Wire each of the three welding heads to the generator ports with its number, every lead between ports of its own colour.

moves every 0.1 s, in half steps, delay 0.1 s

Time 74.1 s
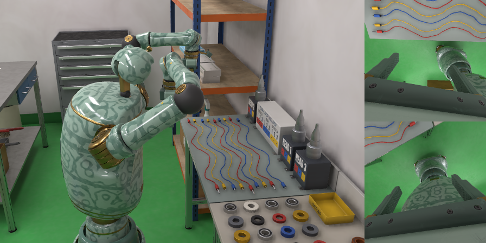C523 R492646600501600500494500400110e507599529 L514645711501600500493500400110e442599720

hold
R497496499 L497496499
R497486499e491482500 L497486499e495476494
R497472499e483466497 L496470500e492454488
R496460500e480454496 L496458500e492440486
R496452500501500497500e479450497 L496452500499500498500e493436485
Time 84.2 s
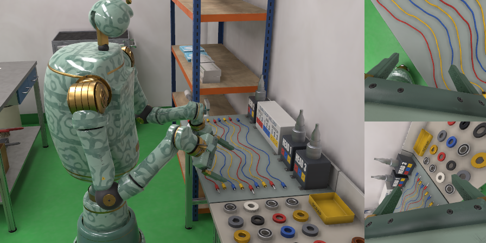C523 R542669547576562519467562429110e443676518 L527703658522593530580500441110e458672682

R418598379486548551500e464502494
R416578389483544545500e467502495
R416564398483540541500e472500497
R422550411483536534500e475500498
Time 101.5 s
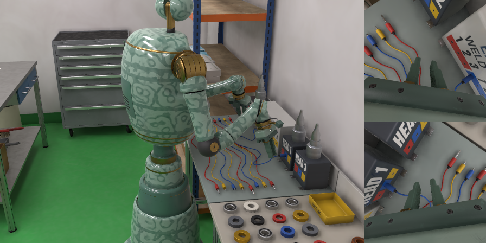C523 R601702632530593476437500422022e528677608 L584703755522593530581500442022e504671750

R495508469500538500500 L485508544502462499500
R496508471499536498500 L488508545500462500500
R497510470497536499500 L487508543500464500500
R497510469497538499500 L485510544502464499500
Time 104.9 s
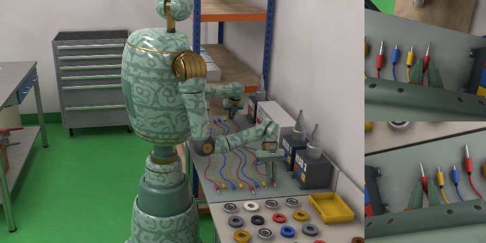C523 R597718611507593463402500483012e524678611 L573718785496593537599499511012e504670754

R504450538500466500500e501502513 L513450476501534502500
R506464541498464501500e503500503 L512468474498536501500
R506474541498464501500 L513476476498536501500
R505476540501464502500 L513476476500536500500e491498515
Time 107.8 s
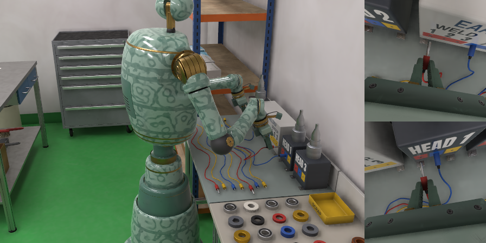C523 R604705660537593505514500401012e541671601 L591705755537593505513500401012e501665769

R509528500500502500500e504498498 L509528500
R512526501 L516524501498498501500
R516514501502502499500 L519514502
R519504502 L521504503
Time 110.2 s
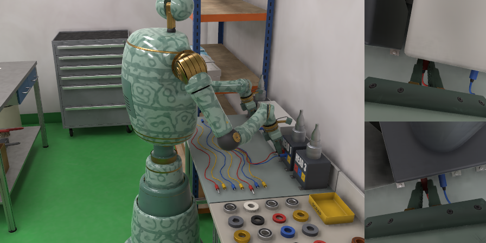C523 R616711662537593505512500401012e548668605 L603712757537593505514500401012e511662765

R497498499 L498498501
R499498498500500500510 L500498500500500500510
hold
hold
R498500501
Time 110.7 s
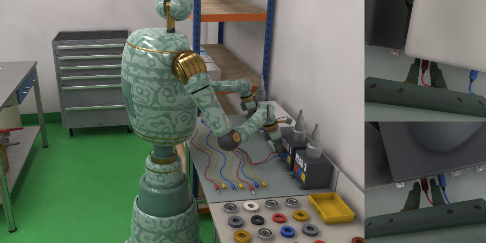C523 R616711662537593505512500401022e548668604 L603712757537593505514500401022e511661764

R498496501 L498496501
R491482500 L491482500500498500500
R482466495500504500500 L482466499500496500500
R474462481499516498500 L469460505500486500500
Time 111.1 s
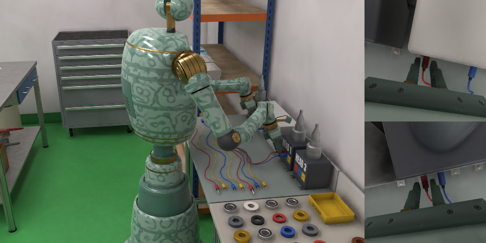C523 R615709662537593505512500401022e548669604 L602709757537593505515500401022e511662765

R467464471499526498500 L460464514500474500500
R465474463500534500500e470514496 L457474517500466500500
R466482459498538501500 L457482517500462500500
R468488460498538501500 L461488520501462502500
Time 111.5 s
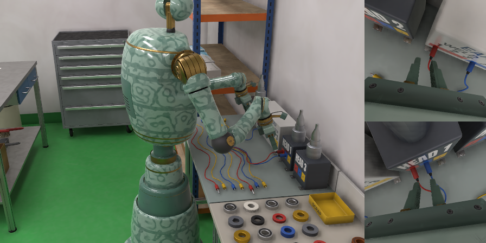C523 R608702655538593497492501400022e542671603 L594703759536593512534499406022e505664766

R471490461500538500500 L463492519501462502500
R475494459499538498500 L464494518501462502500
R476498458497538499500 L469496519502462499500
R479502459498538501500 L472500520502462499500e488510488
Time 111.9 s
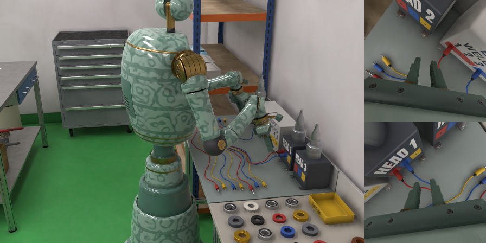C523 R602701646536593487464500407022e534674605 L586701763530593521559499419022e501668764

R480504461500538500500 L472504521501464502500
R484506461500538500500e475508513 L475506522501464502500
R486508460498538501500 L478508519500462500500
R487508462497536499500 L478508519500462500500
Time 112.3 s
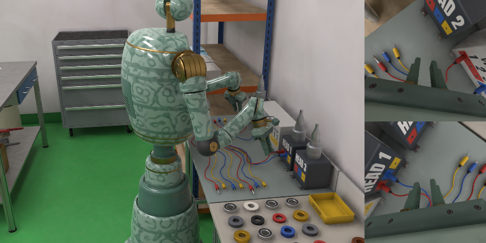C523 R598702638530593478440500420022e527677609 L580702768523593529579500438022e499670760

R485510463499536498500 L479510521500464500500
R487510462500538500500 L478508523503464501500
R487508462500538500500 L479508521503462501500
R487510462499536498500e487504515 L478510519500462500500
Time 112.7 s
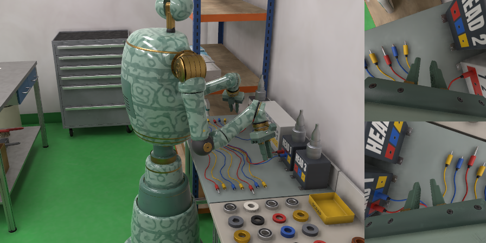C523 R595704629522593471420500440022e523678613 L576704773514593535593500463022e498672755

R486512460499536498500e489502509 L478512519500464500500
R484516461498538501500e490502511 L476516520500464500500
R482520462498538501500 L474520521501462502500
R482528462500536500500 L472530520503464501500
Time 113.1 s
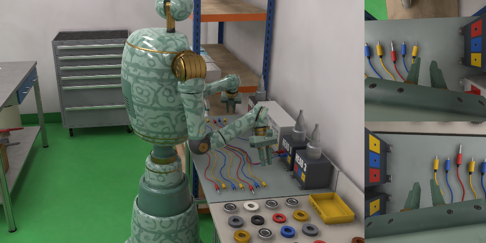C523 R592708621513593465407500465022e520679616 L571707777504593536599500490022e498673751

R481534463499534498500 L473534517502466499500e493504499
R482530471499526498500 L477530513500472500500
R488520479500518500500 L484520509500482500500
R495510489500510500500 L494510505500492500500
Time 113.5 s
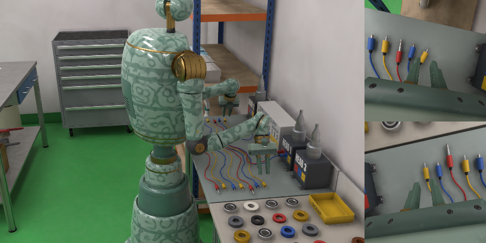C523 R589714614506593463401500486022e517679616 L566714780495593537599500513022e498674749

hold
hold
hold
R499504498 L497502499500506500500
R499508494 L497506499500512500500
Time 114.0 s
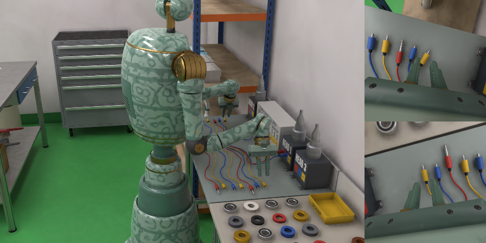C523 R588715613504593463401500489022e517679616 L565715781494593537599500515022e497674749

R499514487500498500500 L498508501500518500500
R499518483 L499510503500522500500
R500520485 L497510503500522500500
R501520488e504496474 L496512502500522500500
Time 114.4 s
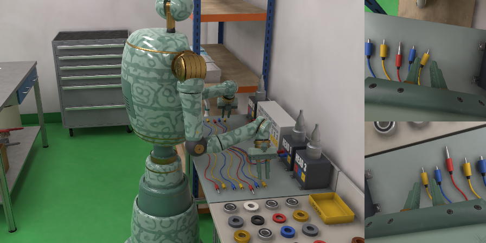C523 R588718611505593463401500488022e516679612 L565717781499593537600500503022e494674752

R499518494501498502500 L498514501499522498500
R500516496 L499518503499520498500
R499514498 L498524505500512500500
R499510498 L498526505
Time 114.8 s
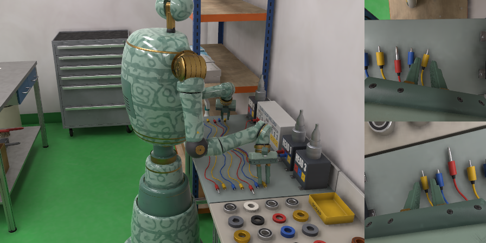C523 R589722609504593463401500487022e517678608 L565720782505593537599500487022e490674757

L499516503
hold
hold
R500504500500500500478 L500504500500500500478
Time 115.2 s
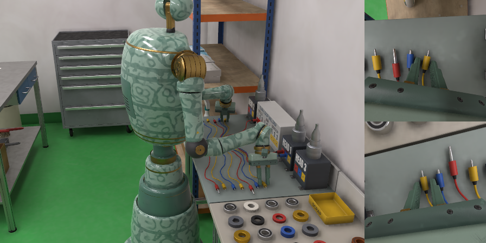C523 R589723609505593463401500487022e517678608 L564723782506593537599500485022e489674759

hold
hold
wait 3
R500486500500498500500 L500490496498502501500e502498504
R503466505500492500500 L504476489498504501500e503500501
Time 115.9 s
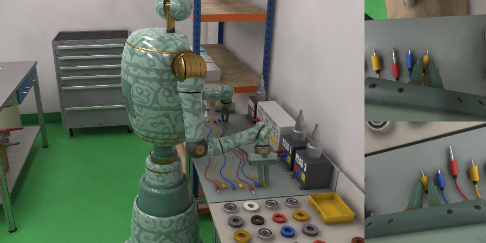C523 R589723609505593463401500487012e517678608 L565723782506593537599499485012e489674759

R509444516500482500500 L512454477500510500500e507502490
R514438522498472501500 L517442461501516497500e511502480
R517450523499466503500 L526446446501524497500e512502479
R518464525501464502500 L529460434499530498500e515502480
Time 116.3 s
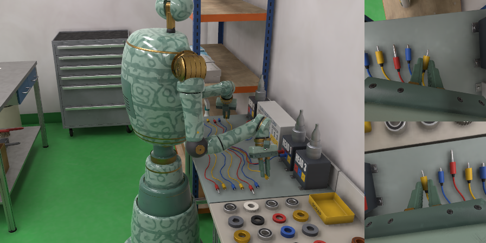C523 R590713612510593464403500475012e517679610 L567714777510593536597499477012e490674757

R517474527500462500500 L532470430498532496500e516502482
R517476527500462500500 L532472430498530496500e517498484
R517478527500464500500 L531474429498530496500e517498485
R517480527503464501500 L532478430497532497500e518496487
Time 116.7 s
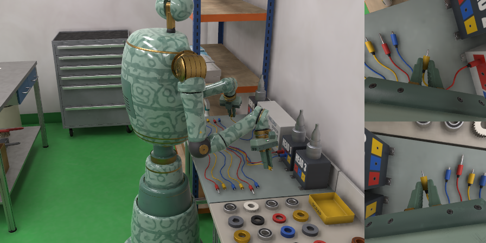C523 R594707617519593467414500449012e520678608 L573707763519592533590497456012e493674753

R517484527501464502500 L532484430497532497500e519496489
R517486527500464500500 L530486431497532497500e522494490
R517490527502462499500 L529490429497532497500e523494492
R516494526502462499500 L529490429497532497500e524492491
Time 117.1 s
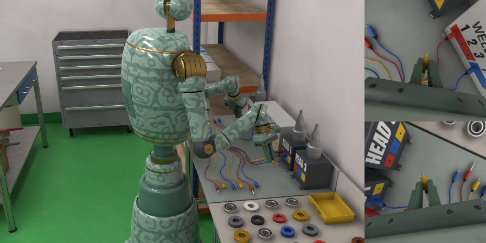C523 R598703623527593473431499428012e524677603 L580703748528593526577494437012e498673750

R516498526501464502500 L529494429497532497500e524492491
R516498526501464502500 L529496429497532497500e527490492
R514500526501462502500 L529498429497532497500e529490491
R514500526502462499500 L529498429497530497500e529488491
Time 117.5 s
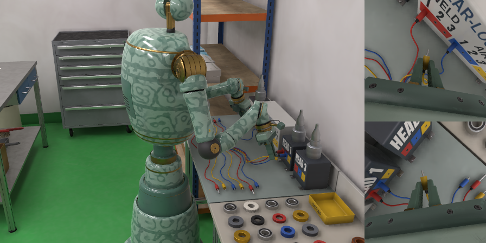C523 R602702629533593482453500412012e529674597 L587702733534592517560492420012e503671748

R514500526502464499500 L527500430497530497500
R514500526500464500500 L527500430497532497500
R515502528501464502500 L529500429496532500500
R519502527503464501500 L530502431496530500500
